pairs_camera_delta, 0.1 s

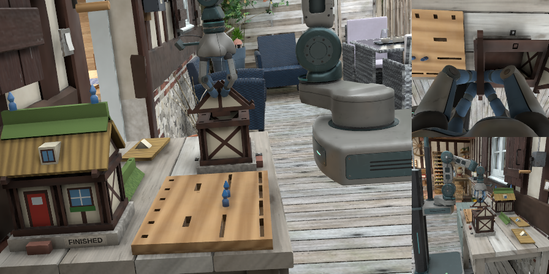R 37 -128 1330, 9 96 28, 75 -25 61, 17, tips 0 -18 156, 18 0 156, 0 18 156, -18 0 156. Base. Camera 460, -10 -96 -25

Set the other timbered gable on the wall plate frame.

position x=+1 y=+4 z=+0 rotation rx=+0.0 ry=-0.1 rz=+0.0 grip=-15 thumb thumb_x=+0 thumb_y=+11 thumb_z=-5 index index_x=-20 index_y=-2 index_z=-11 middle middle_x=+0 middle_y=-19 middle_z=-11 ring ring_x=+18 ring_y=-2 ring_z=-10 | base forward=+0 left=+0 turn_left=+0.0
